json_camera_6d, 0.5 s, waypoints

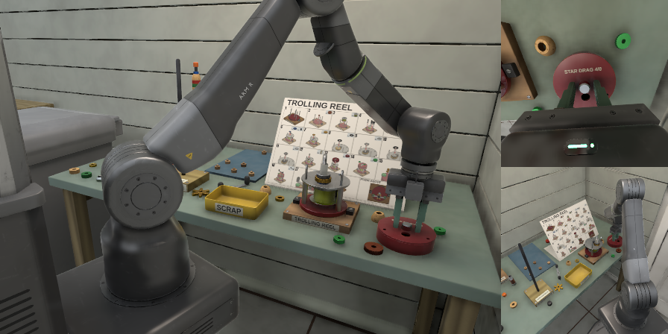R 357 130 782, -2 94 33, 90 15 -40, 35. Base. Camera 417, 2 -94 -33
{"arm": {"position": [0.357, 0.130, 0.782], "rotation": [0.427, -0.291, 0.856, 0.904, 0.153, -0.399], "gripper": 0.035}, "base": [0.000, 0.000, 0.000]}

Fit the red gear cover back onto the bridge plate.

{"arm": {"position": [0.356, 0.130, 0.782], "rotation": [0.427, -0.290, 0.856, 0.904, 0.153, -0.399], "gripper": 0.000}, "base": [0.000, 0.000, 0.000]}
